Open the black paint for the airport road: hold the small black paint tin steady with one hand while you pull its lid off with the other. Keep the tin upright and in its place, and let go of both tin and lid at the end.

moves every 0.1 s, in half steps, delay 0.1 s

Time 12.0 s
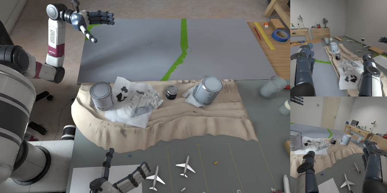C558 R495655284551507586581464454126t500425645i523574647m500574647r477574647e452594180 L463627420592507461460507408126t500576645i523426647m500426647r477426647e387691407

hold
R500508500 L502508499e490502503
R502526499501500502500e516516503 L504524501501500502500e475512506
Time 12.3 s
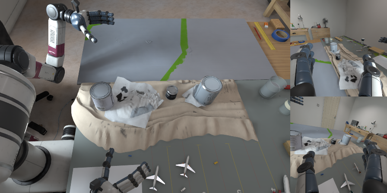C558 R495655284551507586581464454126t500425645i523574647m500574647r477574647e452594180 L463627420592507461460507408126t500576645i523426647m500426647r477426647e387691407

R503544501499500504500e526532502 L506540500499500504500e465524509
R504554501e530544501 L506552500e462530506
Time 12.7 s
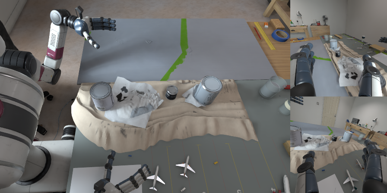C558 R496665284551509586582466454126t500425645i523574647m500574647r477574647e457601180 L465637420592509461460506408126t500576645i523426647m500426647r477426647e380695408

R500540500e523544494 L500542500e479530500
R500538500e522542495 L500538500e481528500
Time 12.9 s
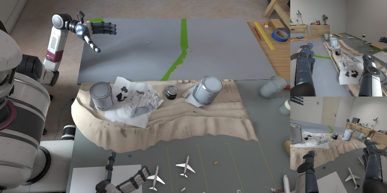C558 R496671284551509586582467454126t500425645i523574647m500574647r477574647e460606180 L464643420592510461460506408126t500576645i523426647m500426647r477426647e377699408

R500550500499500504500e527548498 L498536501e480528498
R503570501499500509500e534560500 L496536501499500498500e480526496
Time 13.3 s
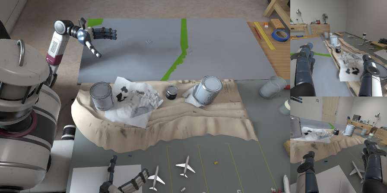C558 R496683284551512585584470454126t500425645i523574647m500574647r477574647e466617180 L464651420592509461461506408126t500576645i523426647m500426647r477426647e372704407

R500526500 L496506499499502496500e482504504
Le487498500
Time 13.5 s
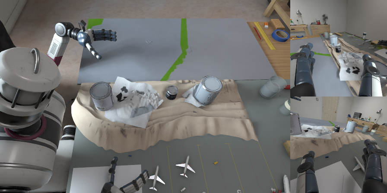C558 R496689284550513586585473454126t500425645i523574647m500574647r477574647e469623179 L464652420592508461461507408126t500576645i523426647m500426647r477426647e370706407

L498500501499500498500
R500504500
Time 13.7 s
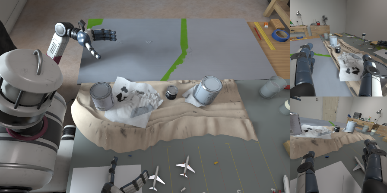C558 R496688284550512586585473454126t500425645i523574647m500574647r477574647e469624179 L463652420592507461460507409126t500576645i523426647m500426647r477426647e369706408

hold
hold
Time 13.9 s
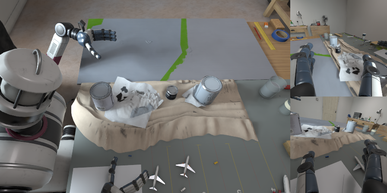C558 R496688284550513586585473454126t500425645i523574647m500574647r477574647e469624179 L463652420592507461460507408126t500576645i523426647m500426647r477426647e368706407

L500500500i500496498r500496498
Li500487494r500487494
Li500481490r500481490
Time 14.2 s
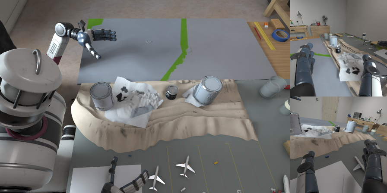C558 R496688284550513586585473454126t500425645i523574647m500574647r477574647e469624179 L463652420592507461460507408126t500576645i523425646m500426647r477425646e369706407

Li500477486r500477486
Li500483488r500483488
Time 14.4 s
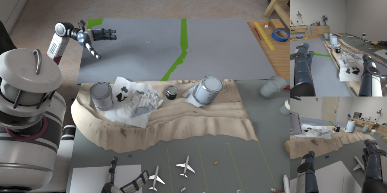C558 R496688284550513586585473454126t500425645i523574647m500574647r477574647e469624179 L463652420592507461460507408126t500576645i523415642m500426647r477415642e369706407

Li500490492r500490492
hold
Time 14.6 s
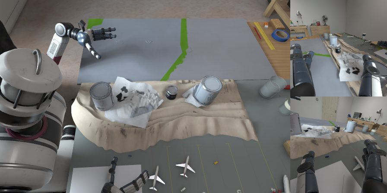C558 R496688284550513586585473454126t500425645i523574647m500574647r477574647e469624179 L463652420592507461460507408126t500576645i523401633m500426647r477401633e369706407

Li500497497r500497497
R501500502t500503500i500497500m500497500r500497500 L502502499t500497500i500498498m500504500r500498498
R511500520499500503500t500511500i500489500m500489500r500489500 L518506492501500504500t500488500i500498498m500512500r500498498
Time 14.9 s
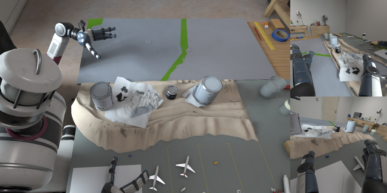C558 R496688284550513586585473454126t500425645i523574647m500574647r477574647e469624179 L463652420592507461460507408126t500576645i523400631m500426647r477400631e369706407

R523498545499502504500t500511500i500488500m500488500r500488500 L541510484503502510500m500512500
R536496570501502508500t500510499i500489499m500489499r500489499 L568514476505504515500t500490500m500511500
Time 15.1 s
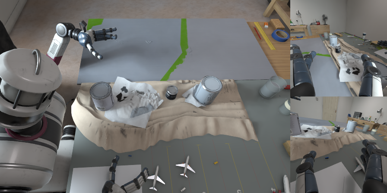C558 R498688287550514585585474454117t500431646i523566647m500566647r477566647e471624181 L466653419591509461460507409117t500569646i523400632m500434647r477400632e369706408

R544492589499502511500t500507499i500490499m500490499r500490499 L585514470508504518500t500492499m500511499
R547488598499502511500t500507500i500496500m500496500r500496500 L594514465508502518500t500493500m500511500
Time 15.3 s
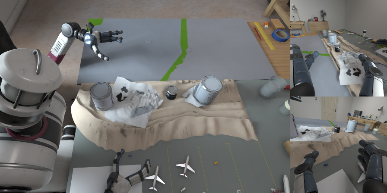C558 R502688295550515585585477454105t500437645i523559647m500559647r477559647e477623188 L474654416590516459458506410105t500563645i523400632m500440647r477400632e370702413

R547486600499504511500t500506500i500495500m500495500r500495500 L596514467508502518500t500494500m500512500
R549486600499504511500t500507500i500496500m500496500r500496500e542482598 L596512465509502520500t500493500m500512497
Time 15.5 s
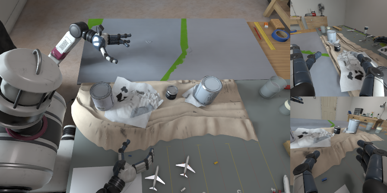C558 R507687306550517585586480453098t500440645i523556647m500556647r477556647e484620199 L484656412588523459456506410094t500559645i523400632m500448647r477400632e373697421

R549486600499504511500t500501500i500495500m500495500r500495500 L596512465509502520500t500493499m500512493
R549486600502504512500i500498500m500498500r500498500 L596514465508504518500t500492499m500509492
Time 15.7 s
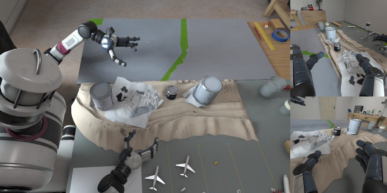C558 R514685319551520584586484452091t500444645i523553646m500553646r477553646e490617214 L497658407585533458454505411079t500555645i523400632m500458644r477400632e382684434

R547488600502502512500t500502499 L596514467508504518500t500491499m500505493
R549490600499502511500t500507500i500496500m500496500r500496500e516492589 L596516467509502520500t500491497m500502496e576370559
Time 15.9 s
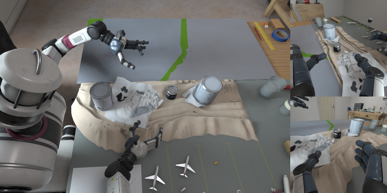C558 R518684328551521584586487451091t500443645i523552646m500552646r477552646e492616219 L505659405582538457452504412072t500552645i523400632m500462640r477400632e386679438

R551492599499504511500t500502499i500500501m500500501r500500501e511496587 L594520465509502520500t500490494m500501498e583348549
R551496599499504511500t500501500i500501500m500501500r500501500e509504587 L591526464508502518500t500490491e593350529
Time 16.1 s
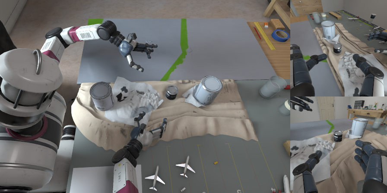C558 R523683338550523583586491451086t500446645i523551647m500551646r477551646e494616229 L515661401578546458451503413065t500546644i523400632m500463637r477400632e395665445

R551502597499504511500e507510586 L591532462508502518500t500495501i500498498m500507499r500498498e604376508
R547508588499502511500e504516578 L581534463506502517500t500502502i500497497m500500499r500497497e603410494
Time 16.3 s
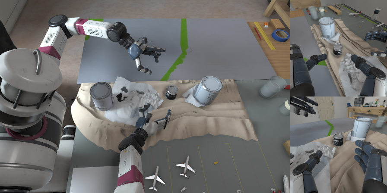C558 R530683351550526583586495449088t500446645i523552647m500552647r477552647e495617243 L527665396573554458449502414057t500539639i523400632m500465637r477400632e410642448

R544512576499502509500e503522568 L568534470505502515500t500499496m500499500e590442485
R534512558500502506500e500520557 L551532475506502511500t500495498i500498498m500505499r500498498e572466487
